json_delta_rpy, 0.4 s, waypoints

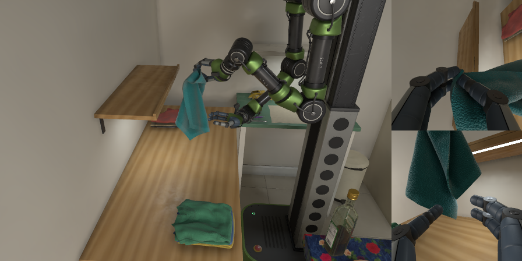R 426 33 237, 88 43 19, 44 -90 0, 42, tips 0 -30 145, 12 29 147, -12 29 147. L 493 98 505, 79 -58 -20, -24 0 -97, 0, tips 0 7 145, 12 -4 146, -12 -5 147. Base. Camera 398 1243 891, 8 -86 -51, -100 -9 -1

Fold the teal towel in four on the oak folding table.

{"right": {"position": {"x": 23.9, "y": 20.6, "z": 3.2}, "rotation": {"roll": 1.7, "pitch": -3.6, "yaw": -8.1}, "grip": 0.27, "thumb": {"thumb_x": 0.0, "thumb_y": 3.2, "thumb_z": -0.6}, "index": {"index_x": 0.0, "index_y": -3.0, "index_z": -0.7}, "middle": {"middle_x": 0.0, "middle_y": -3.1, "middle_z": -1.0}}, "left": {"position": {"x": 0.2, "y": 0.4, "z": -0.1}, "thumb": {"thumb_x": 0.0, "thumb_y": -24.5, "thumb_z": -14.4}, "index": {"index_x": 0.0, "index_y": 18.0, "index_z": -9.5}, "middle": {"middle_x": 0.0, "middle_y": 20.9, "middle_z": -11.1}}, "base": {"forward": 0.0, "left": 0.9, "turn_left": 0.0}}
